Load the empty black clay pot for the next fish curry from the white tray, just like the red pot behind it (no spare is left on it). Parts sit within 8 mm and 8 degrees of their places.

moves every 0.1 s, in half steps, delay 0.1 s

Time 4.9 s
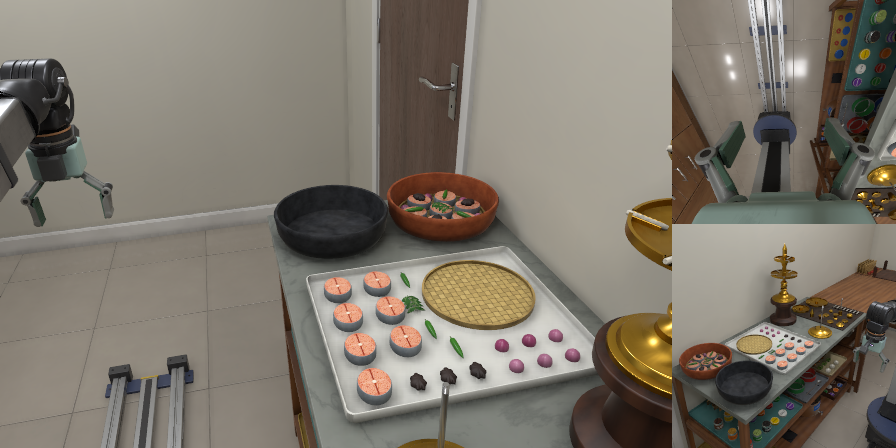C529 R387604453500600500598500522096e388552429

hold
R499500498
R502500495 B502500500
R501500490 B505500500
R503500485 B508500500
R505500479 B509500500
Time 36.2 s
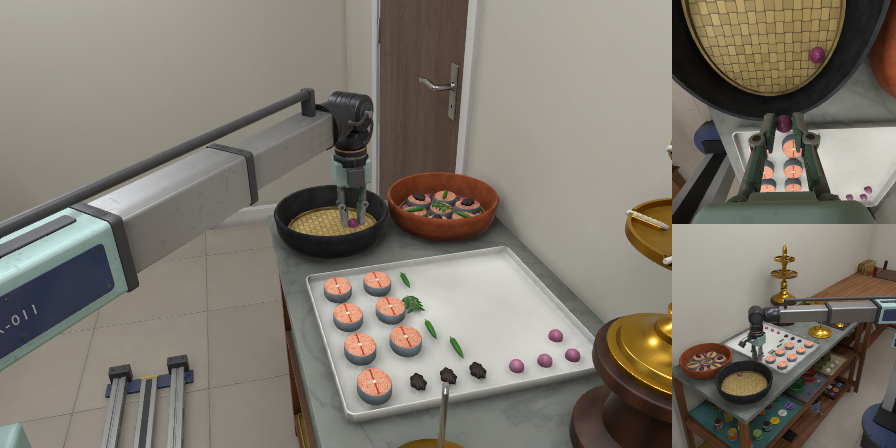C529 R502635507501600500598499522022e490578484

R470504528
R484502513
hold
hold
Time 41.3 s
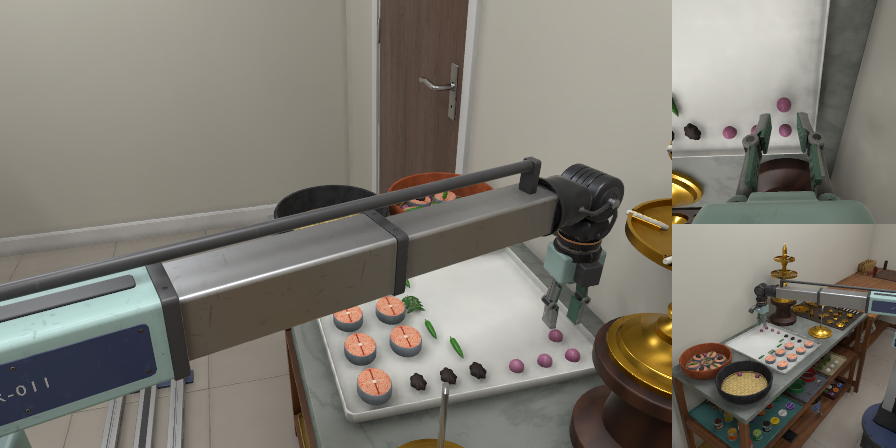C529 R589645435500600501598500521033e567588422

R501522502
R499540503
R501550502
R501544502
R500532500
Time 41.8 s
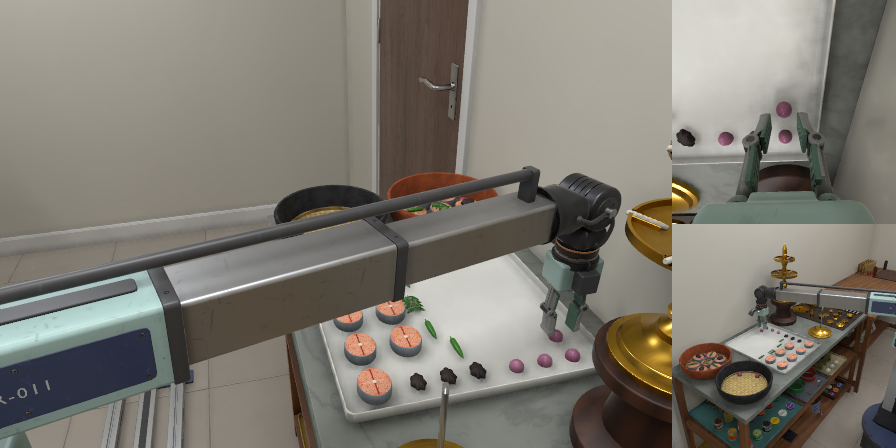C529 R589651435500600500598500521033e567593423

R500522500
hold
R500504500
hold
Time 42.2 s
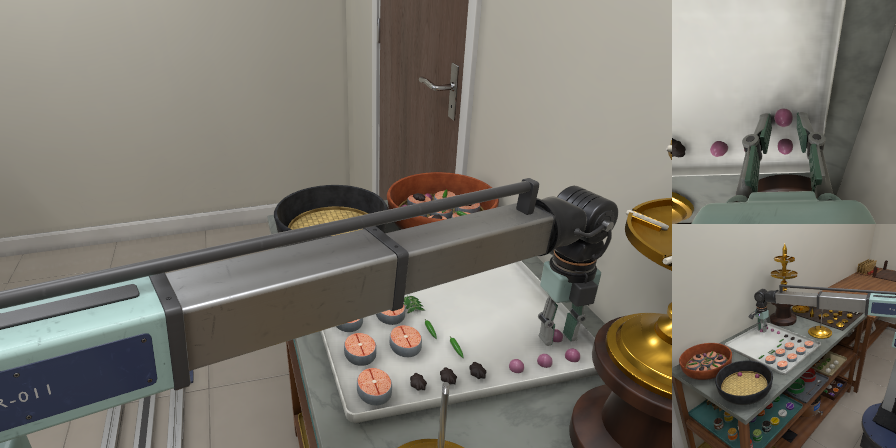C529 R589655435500600500598500521033e567596423

R500500500500500500487
hold
hold
hold
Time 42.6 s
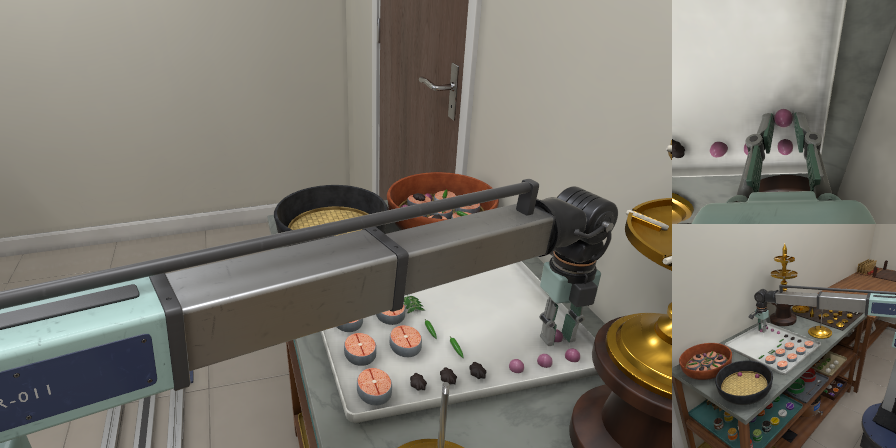C529 R589655435500600500598500521023e567596423

hold
R500500500500500500497
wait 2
R500480500
R497458504
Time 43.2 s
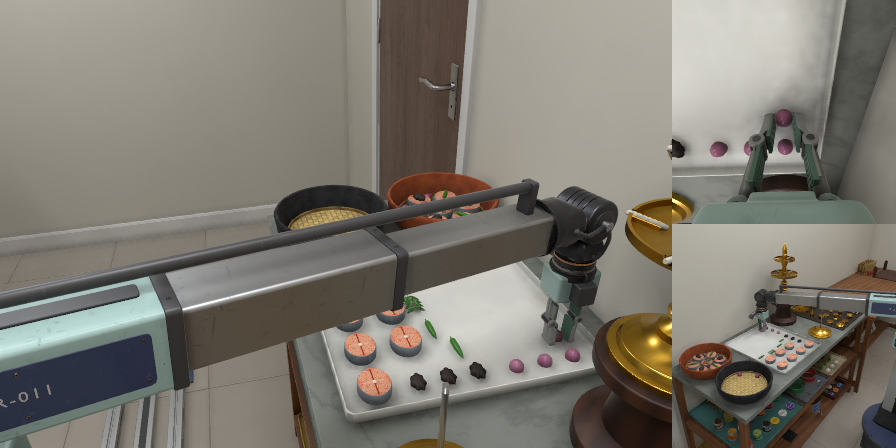C529 R589655435500600500598500521022e568596423

R486436517
R471432534
R445444562
R426458585
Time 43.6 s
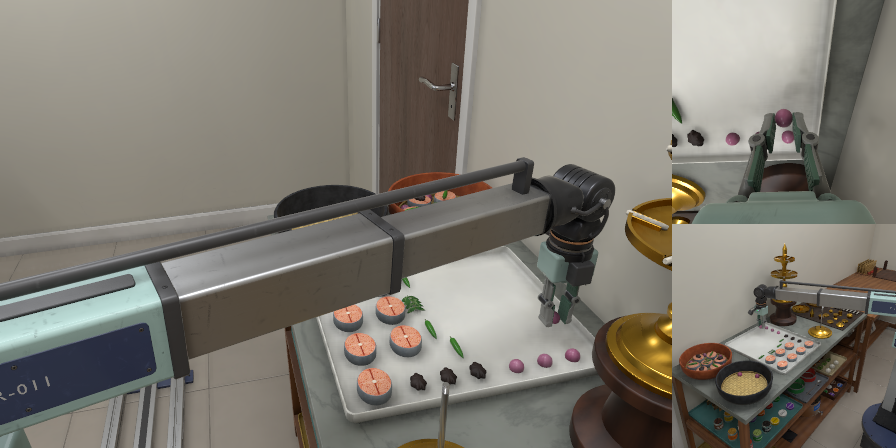C529 R587645438500600500598500521022e566589424

R410472603
R405480610
R403484611
R403486611
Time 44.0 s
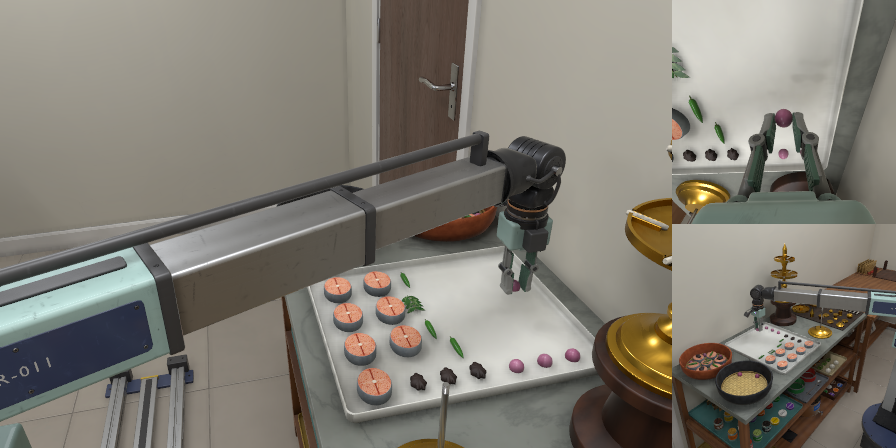C529 R570640457500600500598500521022e550583442

R403486611
R403486611500500500500
R403484611
R403486611
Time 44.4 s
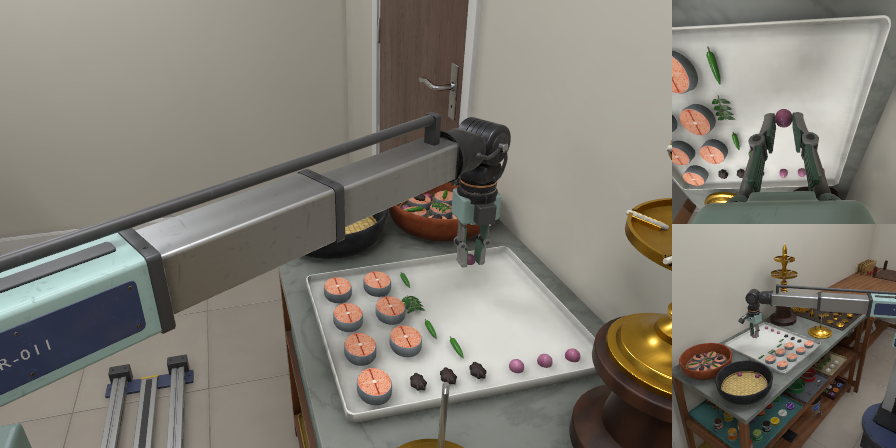C529 R556638473500600500598500521022e539581454

R403486611
R403486611
R403486611
R403488611
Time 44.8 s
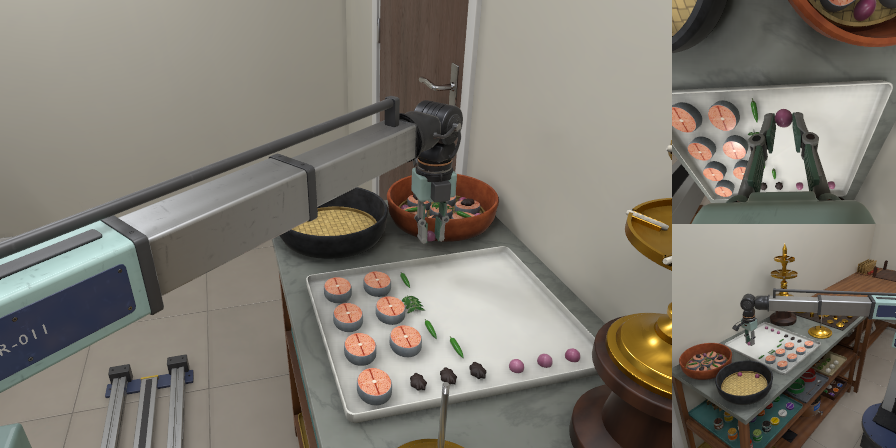C529 R540635492500600500598500521022e525579471

R403490611
R403492611
R403496611
R403500611
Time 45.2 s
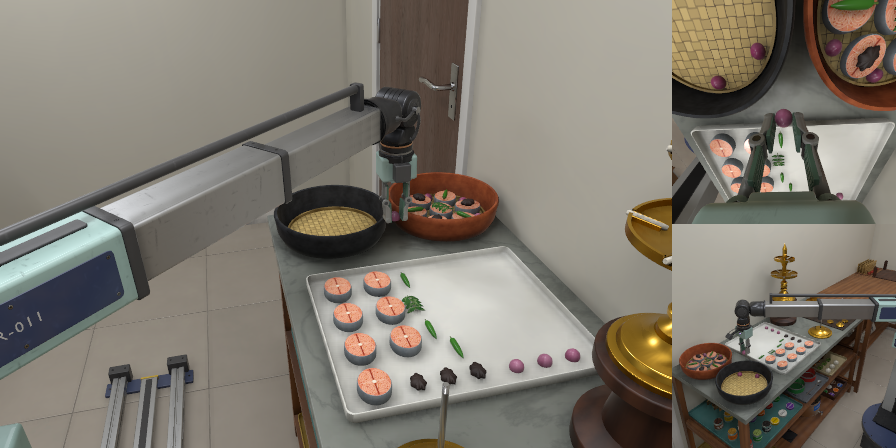C529 R522634512500600500598500521022e507577492

R403504611
R403504611
R403506611
R403506611
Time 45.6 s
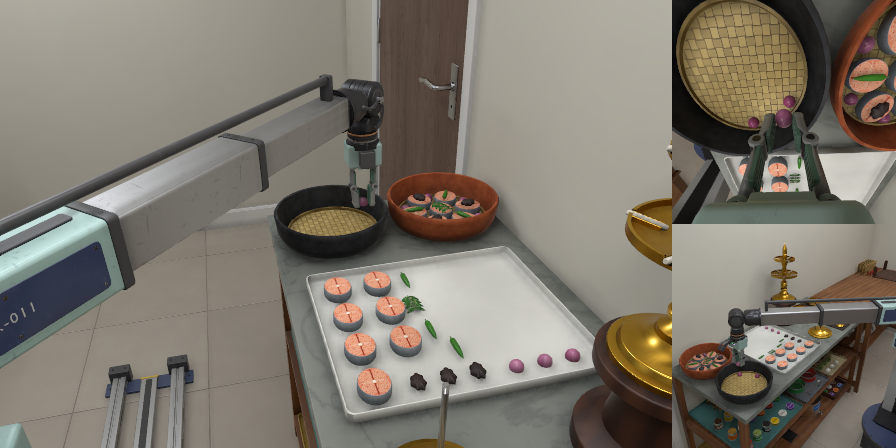C529 R508634529500600500598500521022e497577505

R406506608
R412504602500498500500
R428504582
R448502560
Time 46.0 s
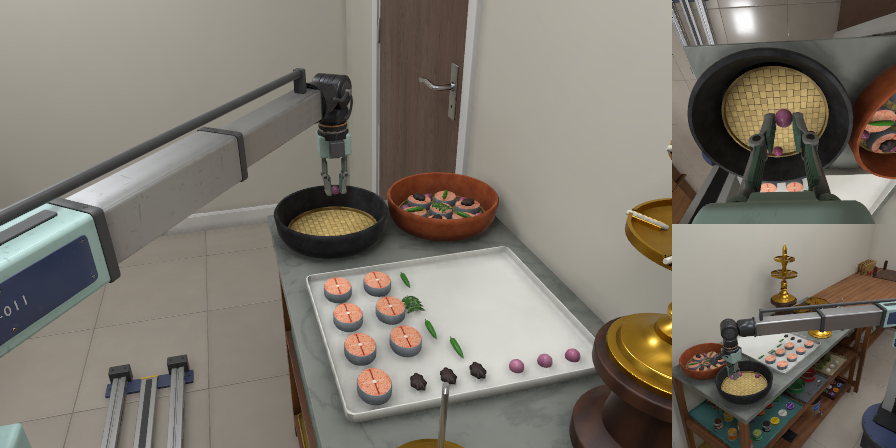C529 R491635548501600500598499522022e480578525

R471502534
R486500517
hold
R498500501
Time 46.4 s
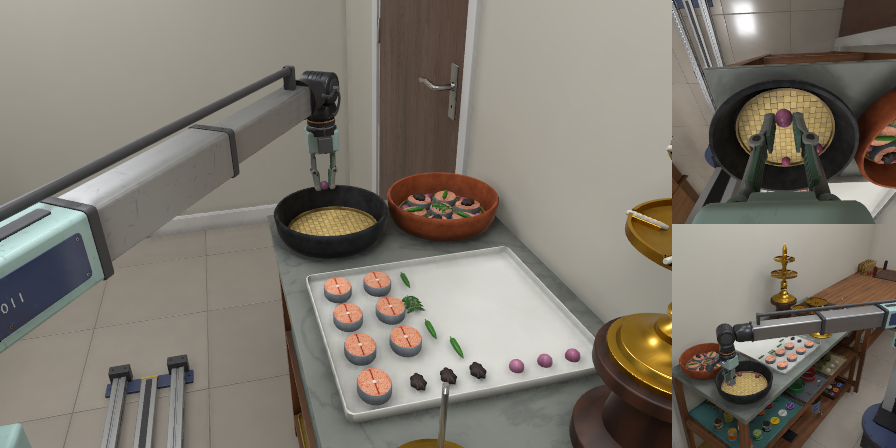C529 R487635552501600500598499522022e477579529

hold
hold
R499524498
R499550498
R499574498
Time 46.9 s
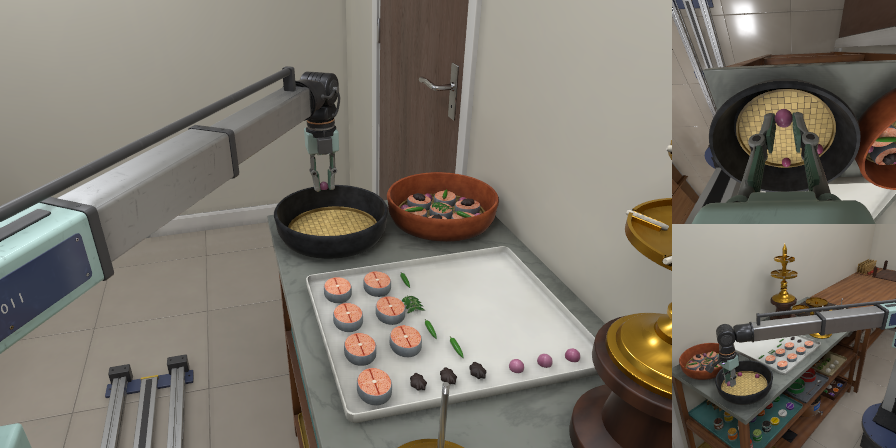C529 R487638552501600500598500522022e477581529

R499580498
R500568500
R500552500
R500532500
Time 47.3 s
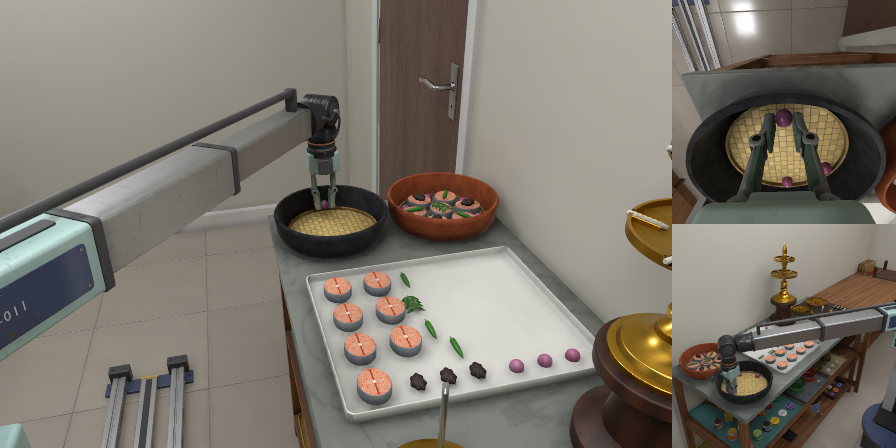C529 R487649552500600500598500522022e477590529

R500518500
R500510500
R500506500500500500507
hold
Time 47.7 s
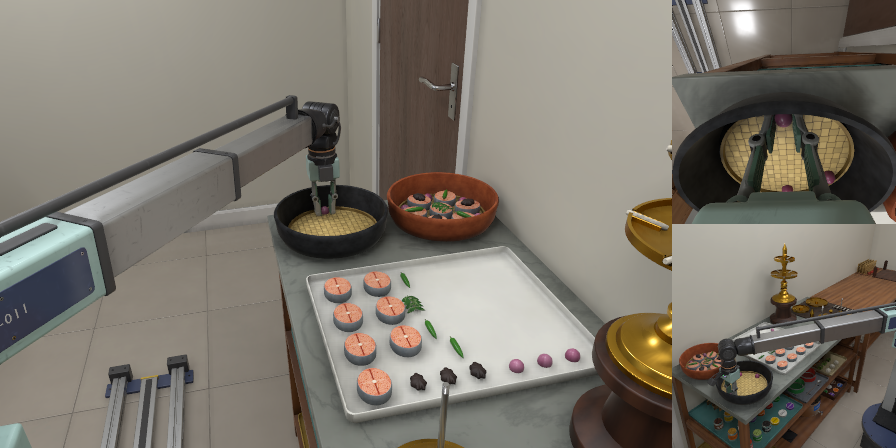C529 R487653552500600500598500522022e477594529

hold
hold
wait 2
R500478500
R500456500
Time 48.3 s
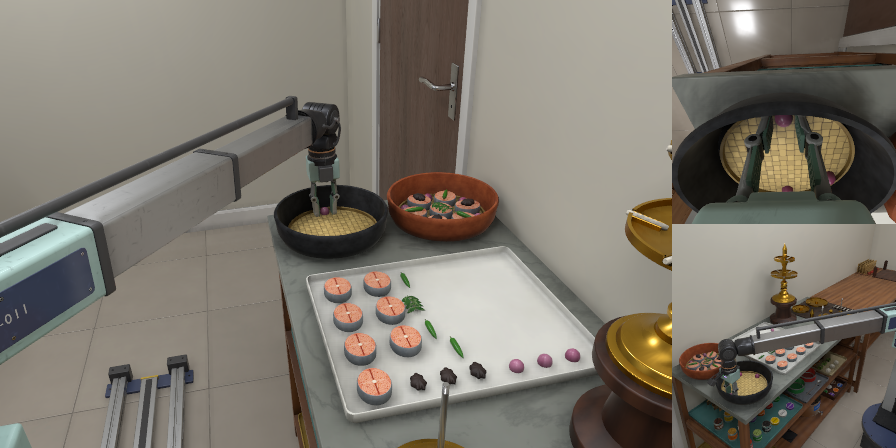C529 R487653552500600500598500522029e477594529

R501426497
R503410494
R515414474500504500500
R532432449500510500504
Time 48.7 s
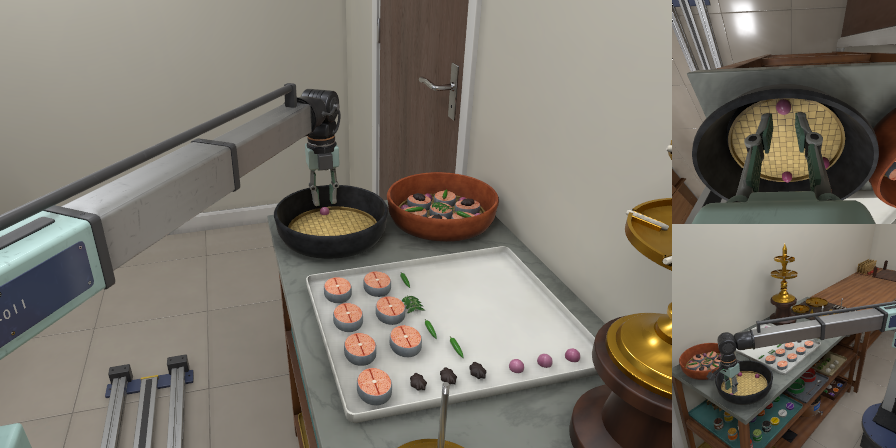C529 R487643552501600500598500522029e477585529

R550458416500518500500
R565480392500526500500
R573492379500538500500
R576498375500546500500
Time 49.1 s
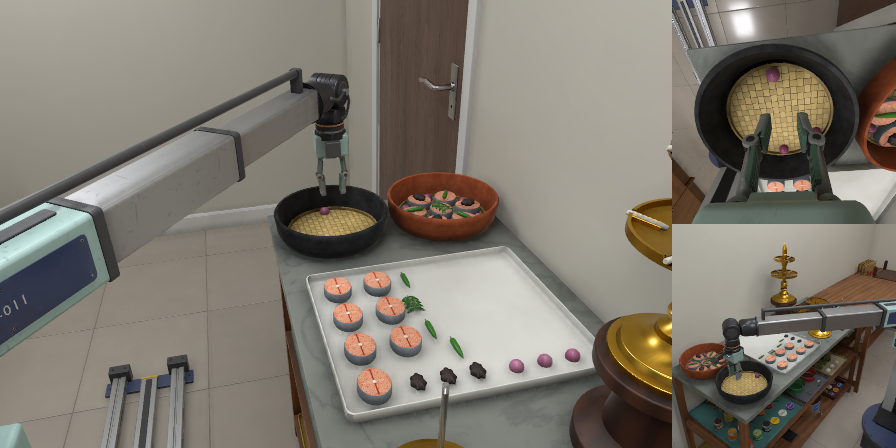C529 R494634540501600500599499514033e483577518

R576498375500556500500
R576500375500562500500
R576500375500564500500
R576500375500566500500
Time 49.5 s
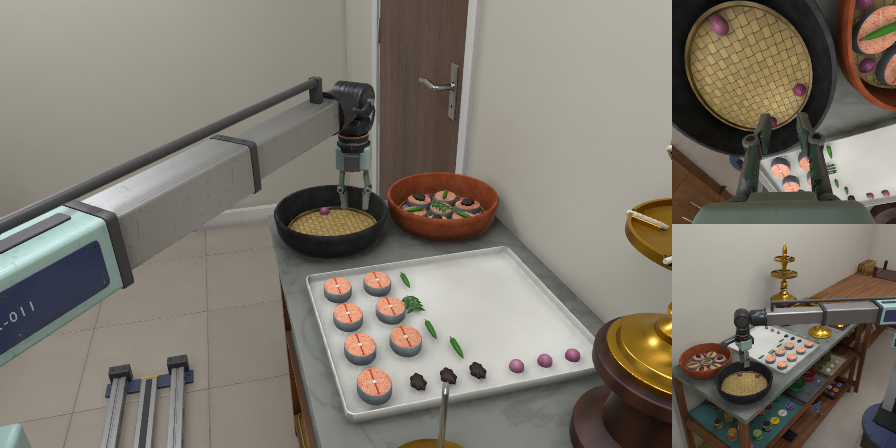C529 R507634520500600500599500484033e494577498

R578504374500566500500
R578506374500566500500
R576510375500566500500
R576514375500566500500
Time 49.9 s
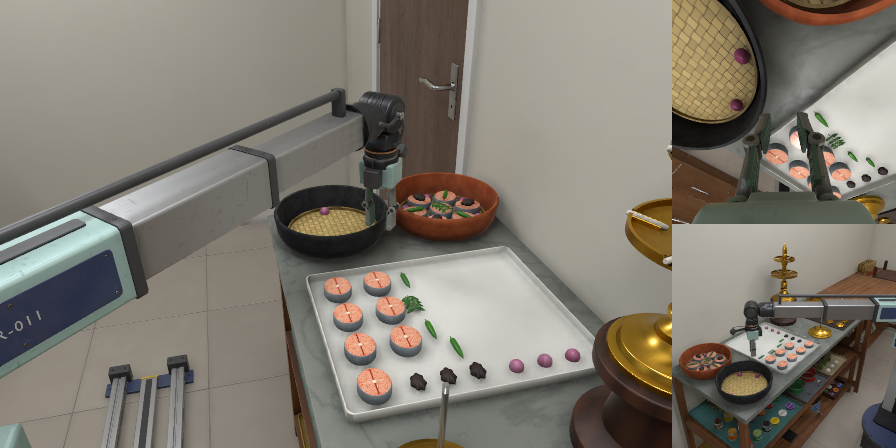C529 R521634496500600500583500445033e507578474

R575516373498566501500
R575518373498566501500
R576518375498566501500
R576520375499566498500
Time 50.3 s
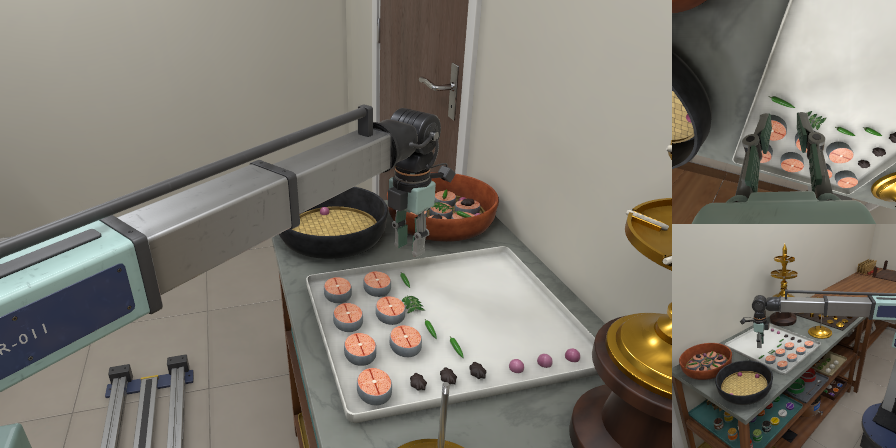C529 R534637475500600500557500418033e518580455

R576518375499566498500
R576518375499566498500
R574518376500566500500
R574518376500564500500
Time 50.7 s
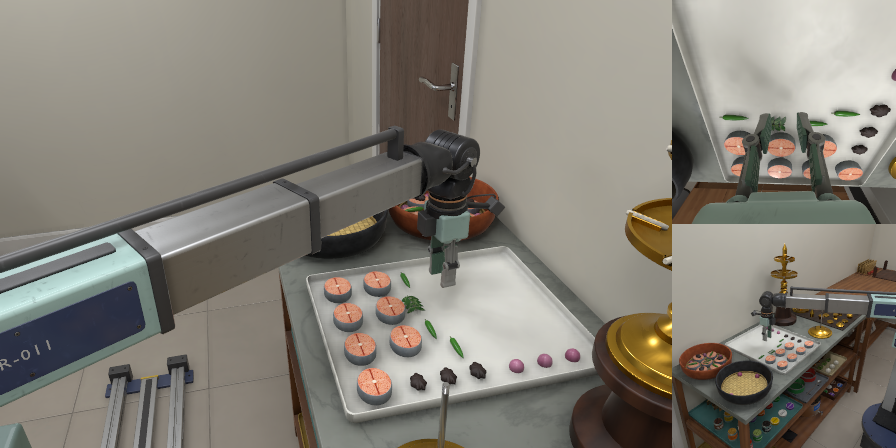C529 R546640455500600500522500402033e528583436

R574518376500560500500
R576518375500556500500
R573518379500548500500
R568518386499540498500
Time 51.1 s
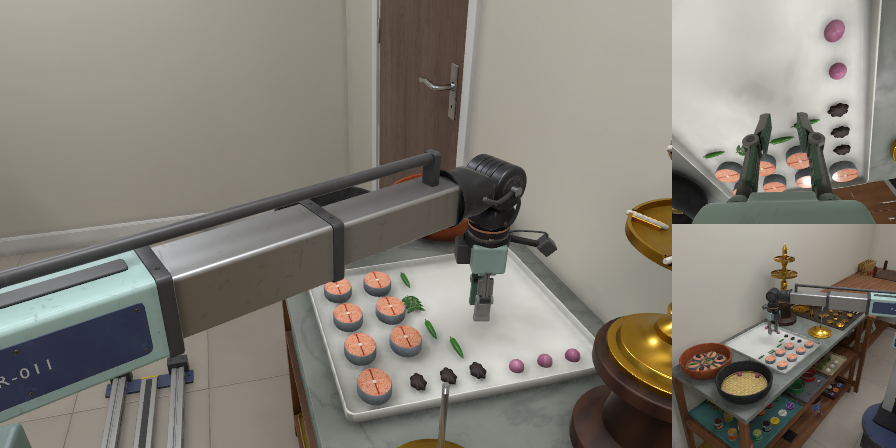C529 R559643434500600500487500401033e539586418

R555514409499528498500
R541510433497518499500
R523504463
R511502483500504500500
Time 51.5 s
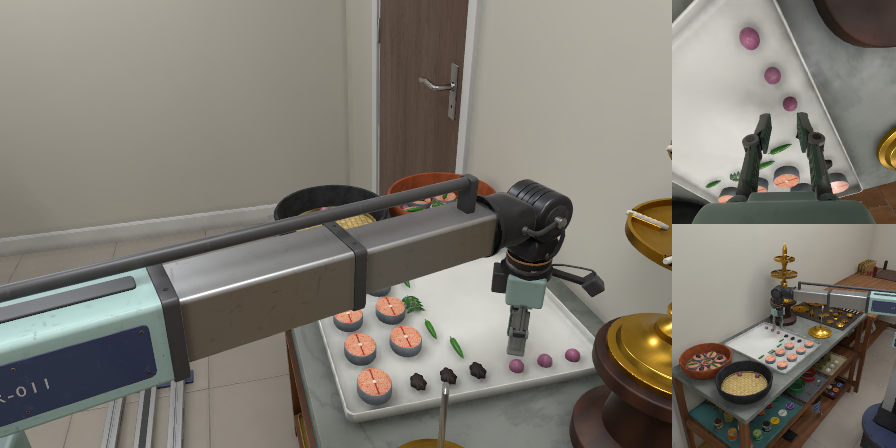C529 R567645420500600500472500404033e545587408

hold
hold
hold
hold
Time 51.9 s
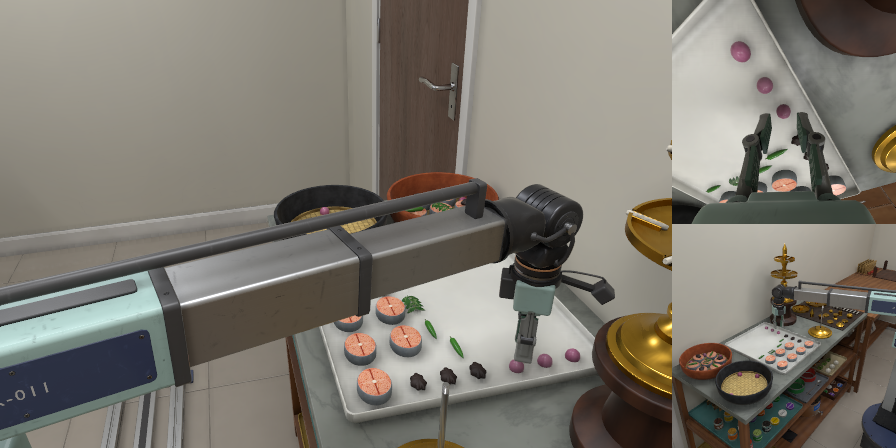C529 R568646418500600500470500404033e546587406

R498520501
R499540503
R499550503
R501544502
R500532500
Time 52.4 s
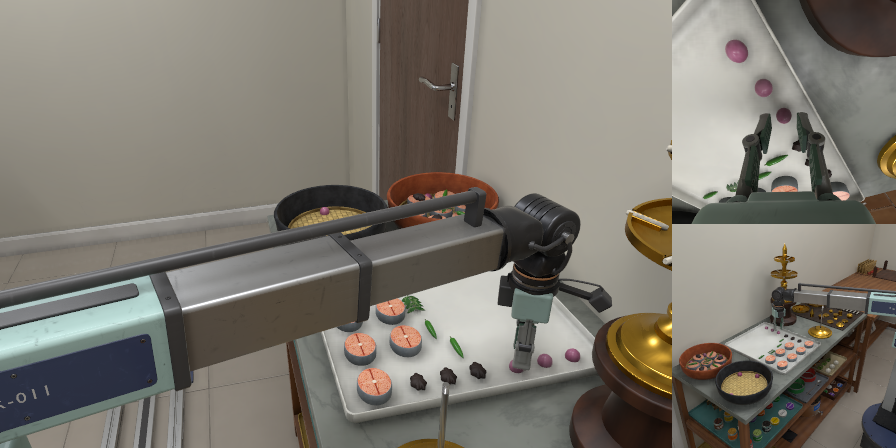C529 R568650418500600500470500404033e546592406

R500520500
hold
hold
hold
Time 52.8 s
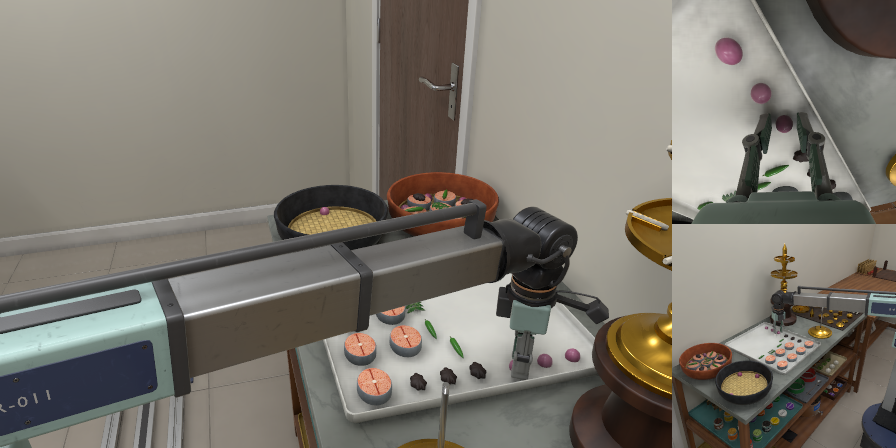C529 R568655418500600500470500404033e546596406

R500500500500500500487
hold
hold
hold
hold
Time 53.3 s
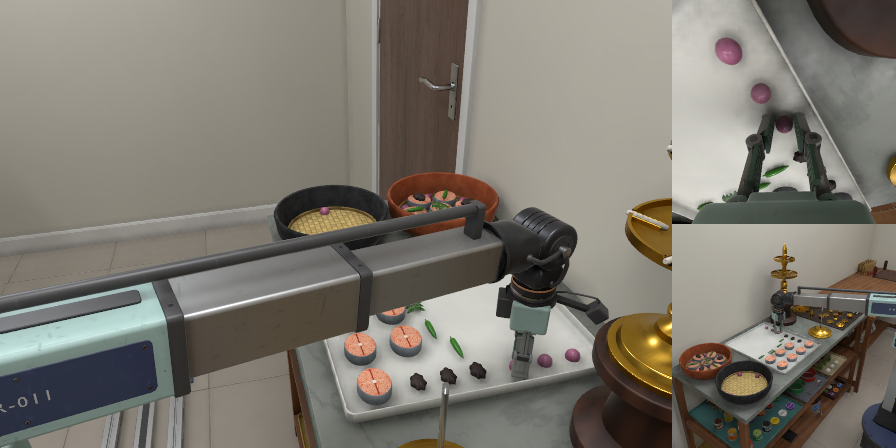C529 R568655418500600500470500404023e546596406

hold
R500500500500500500497
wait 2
R500480500
R497460504
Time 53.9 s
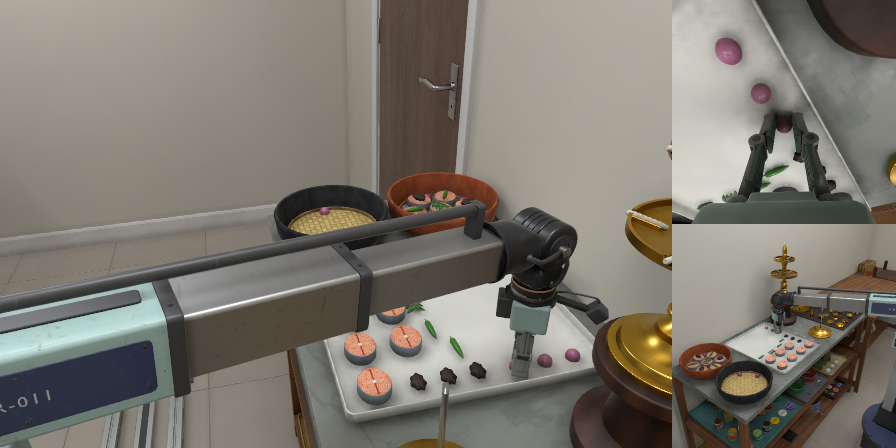C529 R568655418500600500470500404022e546596406

R488438516
R472432533
R449442562
R429456588
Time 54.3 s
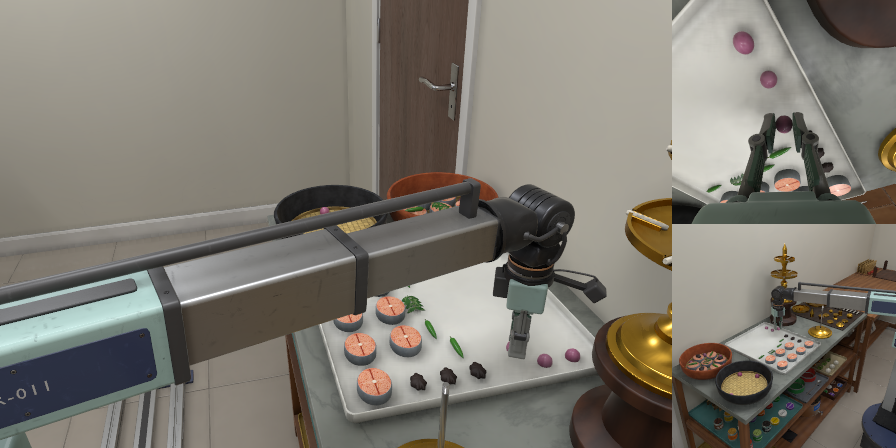C529 R566645421500600500470500404022e545588408

R415472605
R410480612
R409484613
R408486616
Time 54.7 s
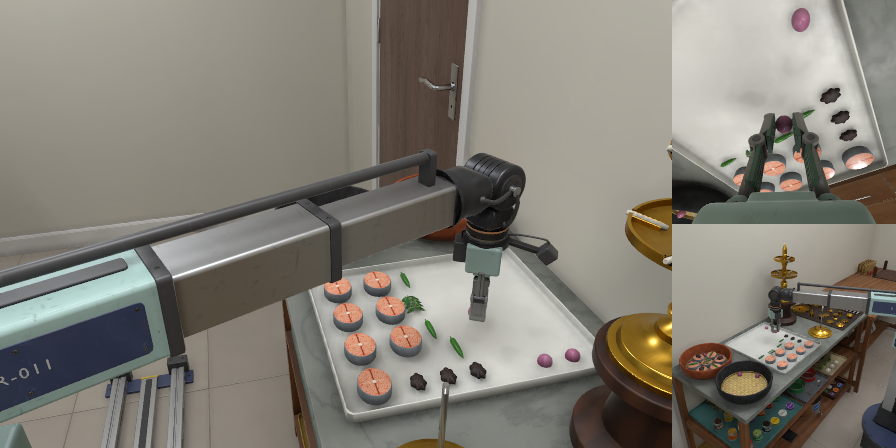C529 R550640441500600500470500404022e530582426

R408486616
R410486615
R409486613
R409486613
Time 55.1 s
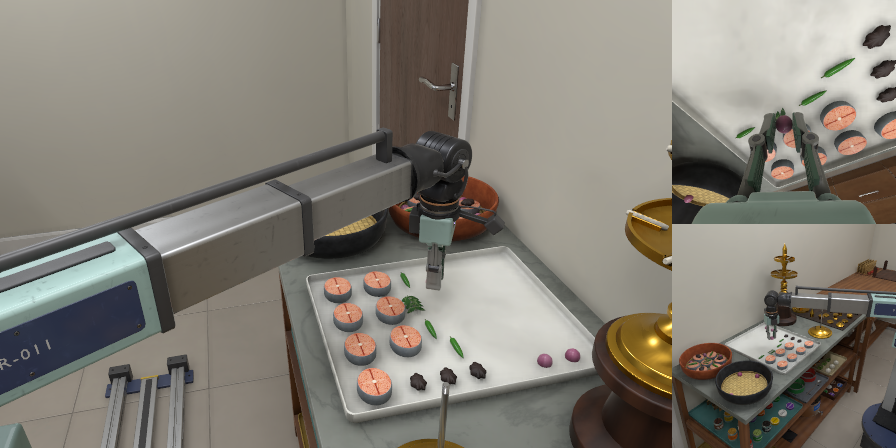C529 R535637460501600500470500404022e517580443

R409486613
R409486613
R409486613
R409486613
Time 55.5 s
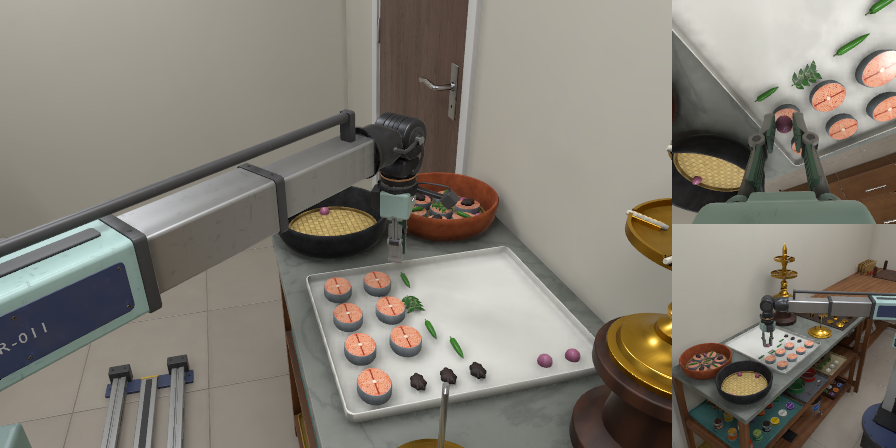C529 R522635476501600500470500404022e507579455

R410490615
R408492616
R408498616
R408500616
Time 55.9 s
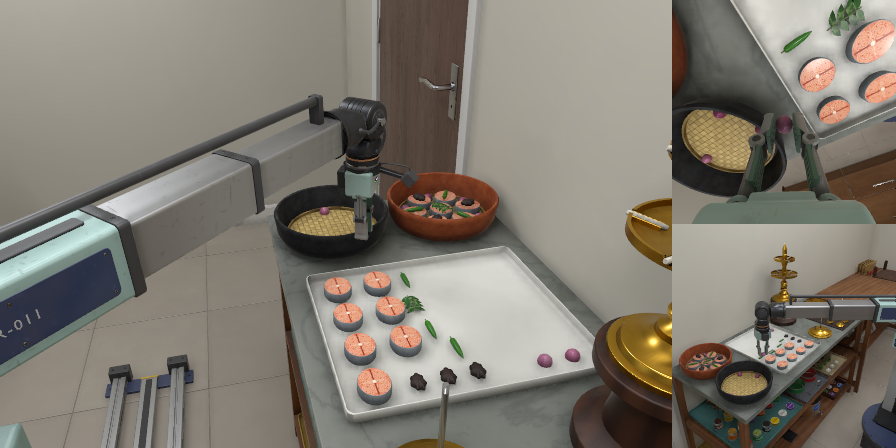C529 R507634495500600500470500404022e494577472

R409502613
R410504615
R409504613
R410506615
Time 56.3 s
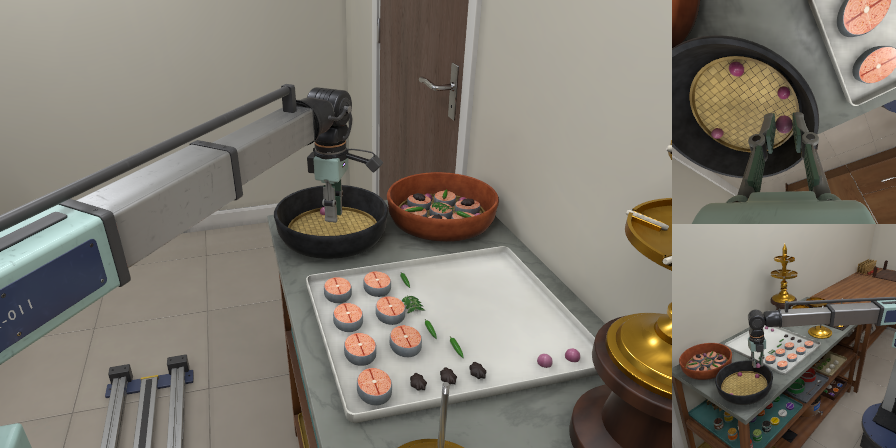C529 R492634514501600500470500404022e481577490

R411506609
R417506604
R432504584
R449502562
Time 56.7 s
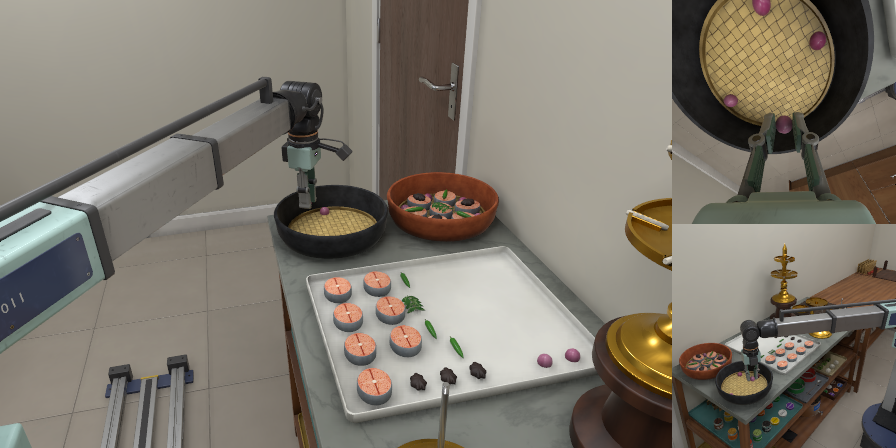C529 R477635532501600500470500404022e468578507

R471502534
hold
R496500505
hold
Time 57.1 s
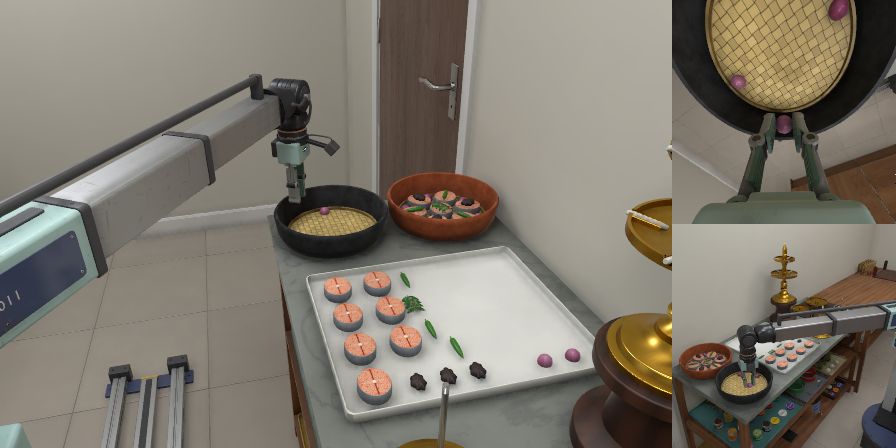C529 R472635538500600500470500404022e463578515

hold
R500524500
R500550500
R498574501
R498580501
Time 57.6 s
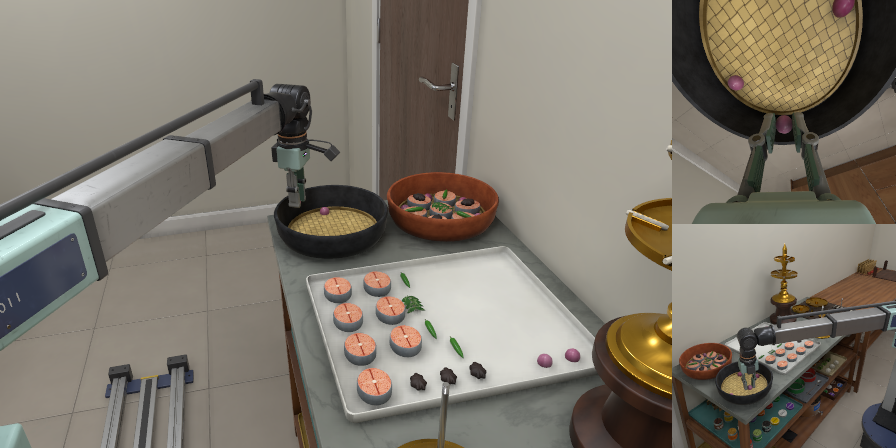C529 R472640538500600500470500404022e463581515

R500566500
R499552498
R500532500
R500520500
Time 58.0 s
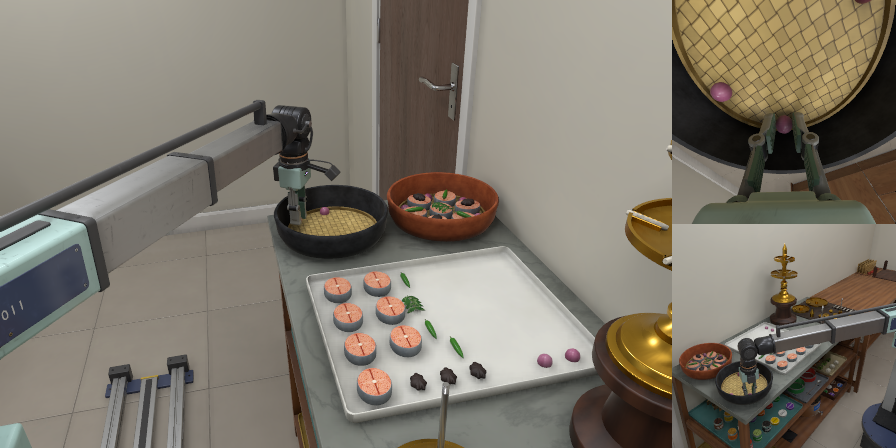C529 R472651538500600500470500404022e463593515

hold
R500504500500500500507
hold
hold
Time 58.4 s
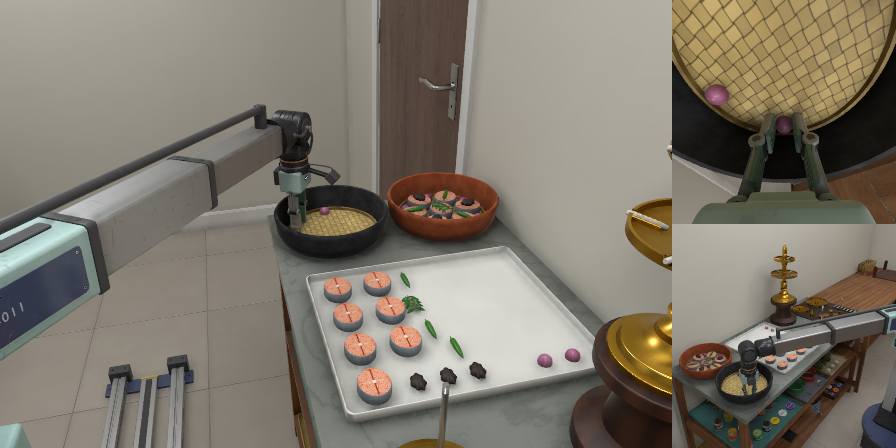C529 R472653538500600500470500404022e463594515

hold
hold
hold
R500480500
R500456500
